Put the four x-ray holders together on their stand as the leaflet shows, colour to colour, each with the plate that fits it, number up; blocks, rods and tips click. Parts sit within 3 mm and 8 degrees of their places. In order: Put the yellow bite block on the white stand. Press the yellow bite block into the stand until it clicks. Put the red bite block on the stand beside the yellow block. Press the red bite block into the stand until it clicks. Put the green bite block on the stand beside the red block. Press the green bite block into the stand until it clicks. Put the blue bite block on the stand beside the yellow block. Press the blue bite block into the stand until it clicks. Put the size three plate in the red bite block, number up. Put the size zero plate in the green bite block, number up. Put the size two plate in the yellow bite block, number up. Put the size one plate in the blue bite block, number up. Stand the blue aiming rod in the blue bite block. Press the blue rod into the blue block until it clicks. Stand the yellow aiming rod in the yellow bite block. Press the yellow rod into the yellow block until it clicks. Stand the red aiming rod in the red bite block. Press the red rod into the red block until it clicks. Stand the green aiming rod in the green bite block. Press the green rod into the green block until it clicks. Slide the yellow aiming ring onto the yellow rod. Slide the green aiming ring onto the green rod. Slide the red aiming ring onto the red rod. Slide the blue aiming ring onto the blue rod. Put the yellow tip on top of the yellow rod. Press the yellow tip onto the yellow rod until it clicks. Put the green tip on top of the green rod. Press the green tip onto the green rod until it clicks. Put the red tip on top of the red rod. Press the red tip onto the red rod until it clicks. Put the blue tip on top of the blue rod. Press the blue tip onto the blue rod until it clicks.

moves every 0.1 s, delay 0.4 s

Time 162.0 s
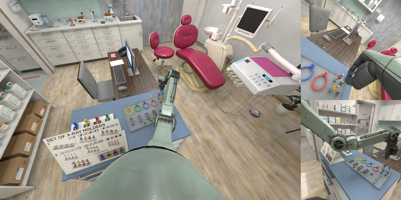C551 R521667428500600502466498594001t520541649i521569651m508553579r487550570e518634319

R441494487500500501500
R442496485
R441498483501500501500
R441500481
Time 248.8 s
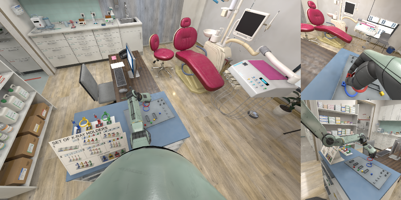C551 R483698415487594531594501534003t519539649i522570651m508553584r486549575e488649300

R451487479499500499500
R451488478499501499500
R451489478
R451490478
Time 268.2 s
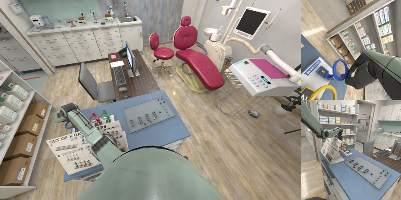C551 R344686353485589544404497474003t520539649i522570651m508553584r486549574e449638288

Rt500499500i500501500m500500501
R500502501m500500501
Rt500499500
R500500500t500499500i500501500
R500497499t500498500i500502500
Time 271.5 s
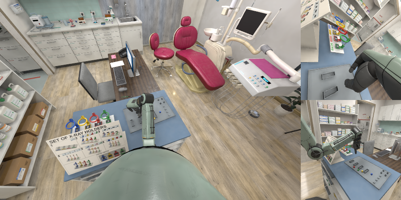C551 R477686374503599510410499543014t520533648i521579650m508552589r486548580e505661280

R547531507497507501500
R538535506498506500500
R523531503
R509523501500501499500
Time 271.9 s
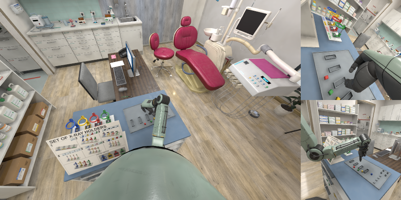C551 R502695377501600502416500555014t520533648i521579650m508552589r486548580e513659282

R501513500
hold
hold
hold
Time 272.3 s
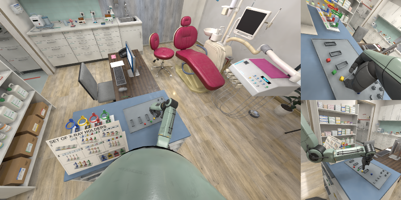C551 R513708379500600500419500559014t520533648i521579650m508552589r486548580e516659283

R499502498500504500500
R497505495500507501500
R497510495500506501500
R498514497501504500500
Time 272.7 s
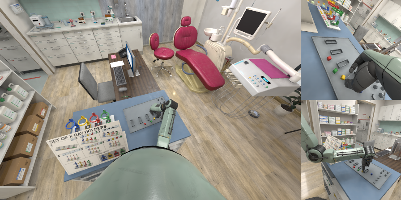C551 R513709379501600500419501559014t520533648i521579650m508552589r486548580e516659283

R499515498
R500512499500501500500
R500507500
hold
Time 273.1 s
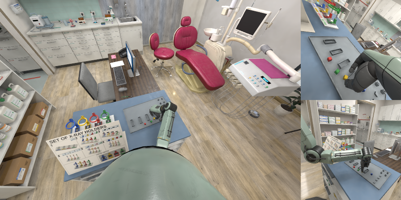C551 R512713378500600500425500566014t520533648i521579650m508552589r486548580e515661279

hold
hold
Rt500501500
Rt500504500i500496500
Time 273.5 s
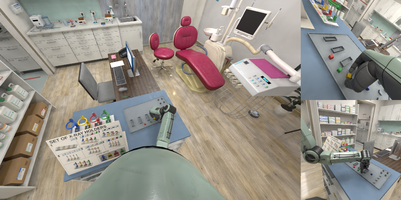C551 R512717377500600500425500566014t520533648i521579650m508552589r486548580e514661278

hold
Rt500503500i500496500
Rt500503500i501496500
Ri501496500
Rt500503500i501496500
Rt500503500i500496500
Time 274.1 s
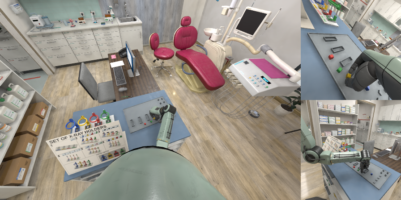C551 R512717377500600500425500566008t520537648i521576650m508552589r486548580e514661278

Rt500503500i500496500
Rt499500500i500499500
Rt500504499i500496499m500500498r500500498
Rt501505498i501495498m500499496r500500496
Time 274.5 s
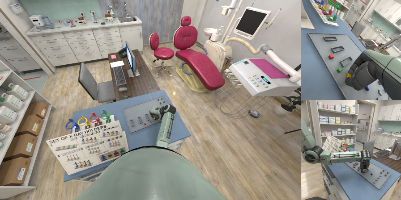C551 R512717377500600500425500566003t520540648i522571650m508552589r486548580e514661278

R500499500t501507498i501493498
R499490500m500500496r500500496
R497480500t500506499m500500496r500500497
R486471499500502500500m500500496r500500497
R473465497500503500500m500500496r500501497
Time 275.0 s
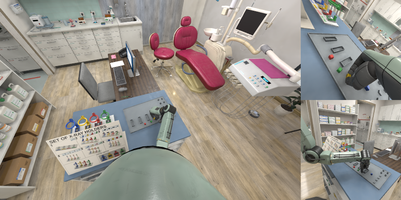C551 R512717377500600500425500566001t520541648i522570650m508552587r486548577e514661278

R462467496500504500500
R456471496500505500500m500501497r500501498
R452476496500506501500
R451480496500506501500m500501498r500501498
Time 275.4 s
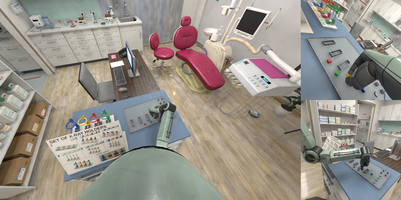C551 R507707377500600500427500568001t520541648i522570650m508552582r486549573e512662276

R450482495500505501500
R449483495500506501500
R448485495500506501500
R448486495500506501500
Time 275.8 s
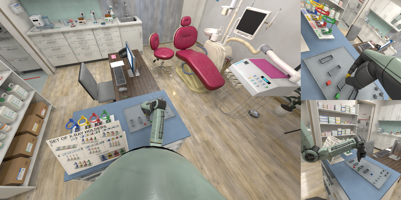C551 R488694375500600501433499574002t520541649i522570650m508553579r486550570e506663273

R449488495501506501500
R448488495501506501500
R448489495501506501500
R448490495501505501500
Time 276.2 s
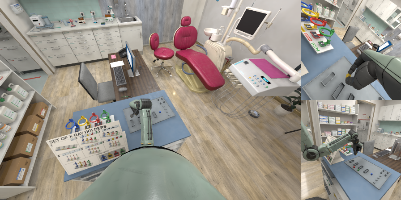C551 R465687372500600501440499580002t520541649i522570650m508554578r486551569e499663272

R448491495500505501500
R447491495500506501500
R447491495501506500500
R447493495501506500500
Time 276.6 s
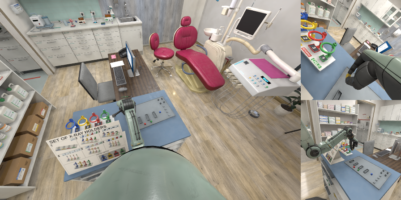C551 R442682370499600502447498585002t520541649i522570650m508554578r486551569e492662274

R447494495500506501500
R447494495500506501500
R448494495501506501500
R447495494501506501500
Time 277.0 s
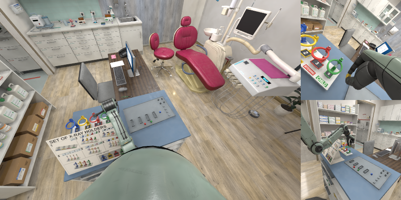C551 R419679367499600502455498589002t520541649i522570650m508554578r486551569e480658278

R447496494501506501500
R447497495501506500500
R448499495501506500500
R452501495501506501500
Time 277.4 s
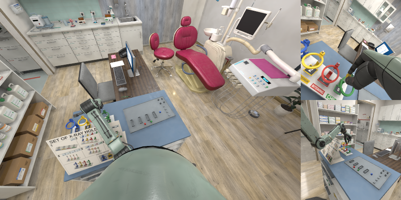C551 R396676365499600503464497593002t520541649i522570650m508554578r486551569e466652281

R466505497501504501500
R481508498501502501500
R493506499
hold
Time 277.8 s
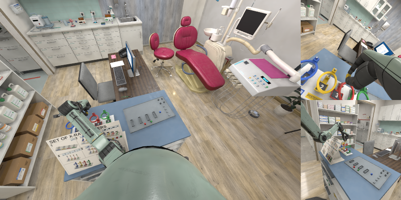C551 R373676362499600503474497596002t520541649i522570650m508554578r486551569e450642283

hold
hold
R501502501500500501500t501508498i501493498
R501503502499500502500t501511497i501490497m500500499r500501499
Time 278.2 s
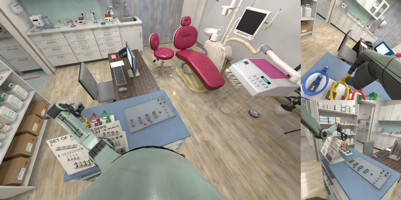C551 R365678361499600504477496597002t520541649i522570650m508554578r486551569e447639283

R501503502
R501503501t501511497i502488496r500501499
R500503500m500500499
R500504500
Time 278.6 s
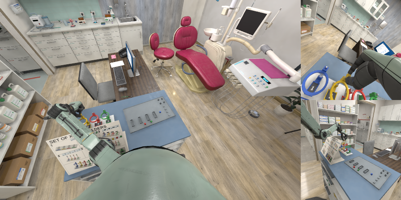C551 R365679362498600504477496597002t520541648i521570650m508554578r486551569e448640284

R500504500
R501506500
R501507500
R501507500
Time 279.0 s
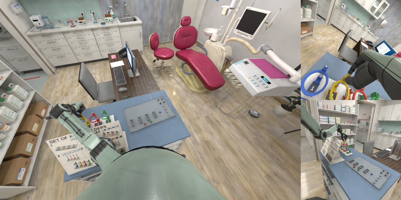C551 R365680362497600503477496597001t520541648i522569650m508554577r486552568e448640284

hold
R501505501
hold
hold
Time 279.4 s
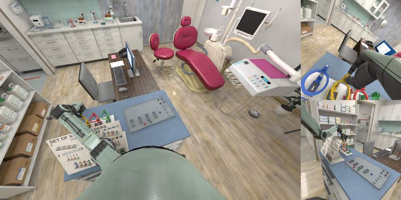C551 R365681362496600503477496597001t519541648i522569650m508554576r486552568e448641284

R501504501t501509498i501492498
R501503501t500503499i500497499
Rt500499500i500501500
R501502501
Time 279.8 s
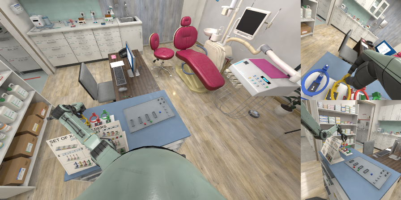C551 R365682362496600503477496597001t519541649i522569650m508554576r486552568e448641284

Ri500501500
R501498500t500500499i500501500
R500493499500503500500t500498500i499503500
R499489499500505500500t500496500i499505500
R498488500500506500500i499504500
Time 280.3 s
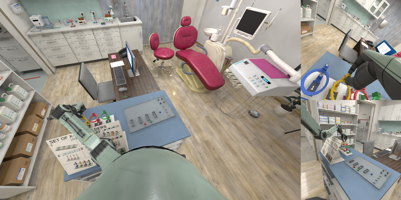C551 R365682362497600503477496597004t519539649i522570650m508554576r486552568e448641283

R499491500500506500500t500498500i500503500m500499505r500498505
R500495500500504500500r500497508
Ri500501500m500497506r500497508
Rm500500507r500499506
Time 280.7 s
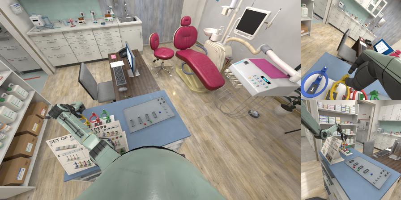C551 R365678362497600503483496598009t519536649i521575650m508554576r486552568e447639284

Rr500500504
Rt500502500i500499500m499502506r500500503
Rt500505500i500495500
hold
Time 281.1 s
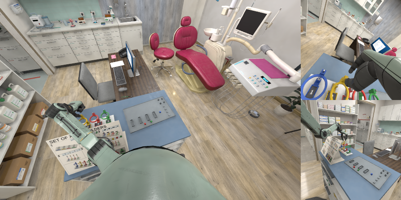C551 R365677362497600504486496599009t519535649i521576650m508551584r486548577e446638284

Rt500504500i500495500m500500501
Rt500504500i501495500
Rt500504500i501495500
Rt500504500i501495500
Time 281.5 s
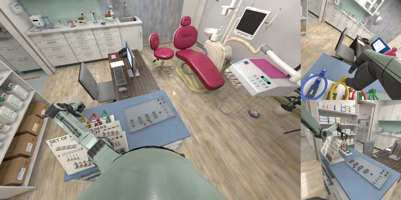C551 R365677362497600504486496599005t519539649i521573650m508553589r486548580e446638284

Rt500504500i500495500
Rt500504500i500495500
Rt500504500
Rt500504500
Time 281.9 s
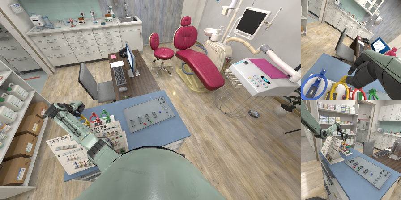C551 R365677362497600504486496599000t520544649i522567650m508553590r486548580e446638284

Rt500504499i501494499m500500499r500500499
Rt500504498m500499496r500500497
Rt500504498r500500496
Rm500500496r500500496
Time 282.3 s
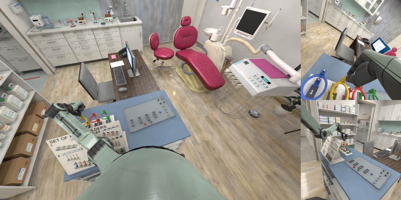C551 R365677362497600504486496599000t520547649i522564651m508553590r486548580e446638284

Rm500500497r500501497
R500502499m500501497r500501498
R500503499r500501498
R500504499501500499500
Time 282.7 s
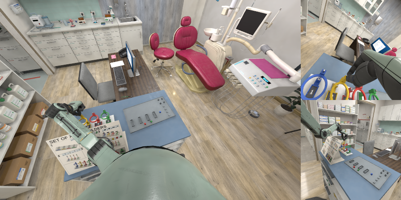C551 R365677362497600504486496599000t520547648i522562650m508552586r486548576e446638284

R500504499i501496499
R500505499500502500500
R500505500500503500500t500506498i501493498m500500499r500500499
R500507500500502500500t501507499m500500497r500501498
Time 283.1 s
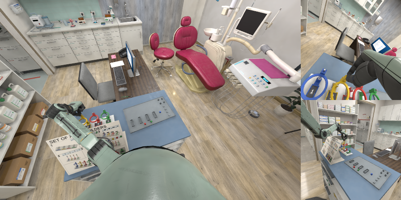C551 R365678362497600504486496599000t520548648i522563650m508553583r486550573e446639283

R500508500i501493498m500500496r500501497
R501509500
R501510500t501506498
R501508500t500504499i500496499m500500501r500500501
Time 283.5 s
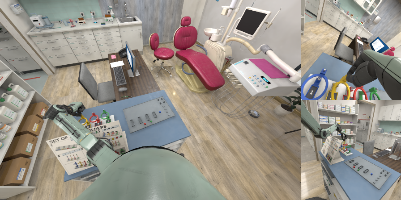C551 R364679362497600505489495599000t519548648i523562650m508553582r486550572e445638283

Rm500500503r500499503
Ri501495499m500500504
Rt501504499i501497499m500500504r500499503
R501505500r500499503
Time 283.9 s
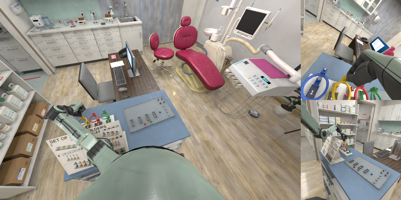C551 R365680362497600505489495599000t519548649i523562650m508553579r486551570e445639283

R501498500t500499500i499501500m500500503r500499503
R503490500499501500500t500491500i498509500m500499504r500499504
R512486501499503500500t500486500i498515500m500500505r500500504
R526486501500506500500t500487500m500500504
